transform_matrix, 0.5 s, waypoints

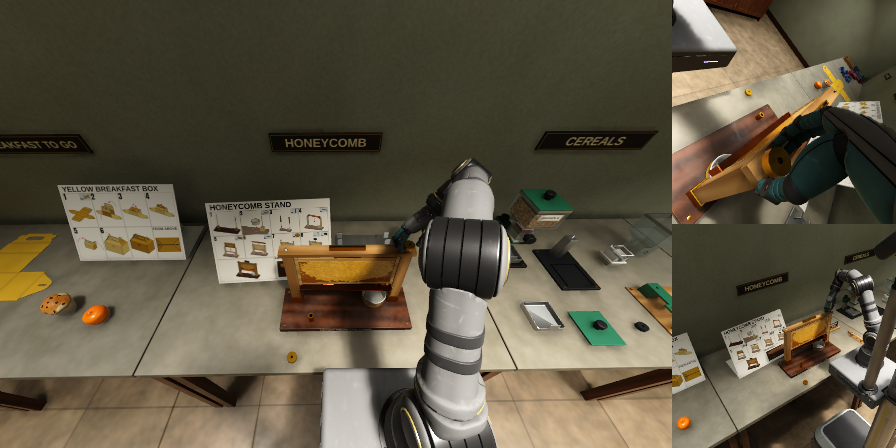R 428 -37 299, 0 0 -100, -23 97 0, 39, tips 12 13 105, 21 65 105, 6 65 106. Base. Head 0 45. Camera 21 159 784, 71 0 -71, 0 -100 0
matrix: -0.973 -0.230 -0.004 0.428 -0.230 0.973 0.001 -0.037 0.004 0.002 -1.000 0.299; gripper: 0.039; thumb: 0.012 0.013 0.105; index: 0.021 0.065 0.105; middle: 0.006 0.065 0.106
base: 0.000 0.000 0.000
head: -0.001 0.785

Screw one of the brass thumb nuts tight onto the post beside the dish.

matrix: -0.804 -0.595 -0.001 0.428 -0.595 0.804 -0.001 -0.037 0.002 0.000 -1.000 0.299; gripper: 0.023; thumb: 0.013 0.022 0.105; index: 0.020 0.056 0.105; middle: 0.006 0.056 0.106
head: -0.002 0.784
